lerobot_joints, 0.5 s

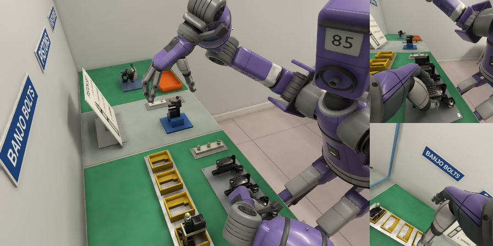R joints 154 27 -71 74 -101 103 -136, 586 -121 1182, 0 0 -100, 100 0 0, 96, tips 15 -12 123, 21 106 124, 4 106 125, -13 107 122. L joints 109 42 -75 93 129 -86 -28, 413 81 860, -61 0 -79, 0 100 0, 32, tips 15 -21 125, 24 -65 126, 6 -72 126, -10 -40 66. Torso joints 281. Base. Camera 738 414 1491, -26 -76 -59, -93 35 -4
{"right_j1.pos": 154.3, "right_j2.pos": 27.5, "right_j3.pos": -70.7, "right_j4.pos": 74.3, "right_j5.pos": -101.4, "right_j6.pos": 102.8, "right_j7.pos": -135.7, "right_grip.pos": 100, "right_thumb_x.pos": 14.9, "right_thumb_y.pos": -12.0, "right_thumb_z.pos": 123.1, "right_index_x.pos": 21.1, "right_index_y.pos": 105.6, "right_index_z.pos": 124.2, "right_middle_x.pos": 3.9, "right_middle_y.pos": 106.3, "right_middle_z.pos": 125.3, "right_ring_x.pos": -12.6, "right_ring_y.pos": 106.7, "right_ring_z.pos": 121.6, "left_j1.pos": 109.1, "left_j2.pos": 42.5, "left_j3.pos": -74.6, "left_j4.pos": 93.1, "left_j5.pos": 128.5, "left_j6.pos": -85.7, "left_j7.pos": -28.1, "left_grip.pos": 33, "left_thumb_x.pos": 14.8, "left_thumb_y.pos": -21.3, "left_thumb_z.pos": 124.6, "left_index_x.pos": 24.1, "left_index_y.pos": -64.7, "left_index_z.pos": 126.2, "left_middle_x.pos": 5.9, "left_middle_y.pos": -71.9, "left_middle_z.pos": 125.5, "left_ring_x.pos": -9.9, "left_ring_y.pos": -40.3, "left_ring_z.pos": 65.8, "t1.pos": 281.2, "forward.pos": 0.0, "left.pos": 0.0, "turn_left.pos": 0.0}

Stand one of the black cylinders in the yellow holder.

{"right_j1.pos": 154.6, "right_j2.pos": 27.4, "right_j3.pos": -70.6, "right_j4.pos": 74.0, "right_j5.pos": -101.4, "right_j6.pos": 103.0, "right_j7.pos": -135.8, "right_grip.pos": 100, "right_thumb_x.pos": 14.9, "right_thumb_y.pos": -12.0, "right_thumb_z.pos": 123.1, "right_index_x.pos": 21.1, "right_index_y.pos": 105.6, "right_index_z.pos": 124.2, "right_middle_x.pos": 3.9, "right_middle_y.pos": 106.3, "right_middle_z.pos": 125.3, "right_ring_x.pos": -12.6, "right_ring_y.pos": 106.7, "right_ring_z.pos": 121.6, "left_j1.pos": 114.5, "left_j2.pos": 42.2, "left_j3.pos": -74.8, "left_j4.pos": 93.2, "left_j5.pos": 130.6, "left_j6.pos": -86.8, "left_j7.pos": -26.6, "left_grip.pos": 13, "left_thumb_x.pos": 17.6, "left_thumb_y.pos": -48.5, "left_thumb_z.pos": 116.5, "left_index_x.pos": 21.9, "left_index_y.pos": -52.7, "left_index_z.pos": 121.3, "left_middle_x.pos": 6.1, "left_middle_y.pos": -56.7, "left_middle_z.pos": 120.9, "left_ring_x.pos": -9.9, "left_ring_y.pos": -40.4, "left_ring_z.pos": 60.4, "t1.pos": 279.6, "forward.pos": -0.1, "left.pos": 0.0, "turn_left.pos": 0.0}
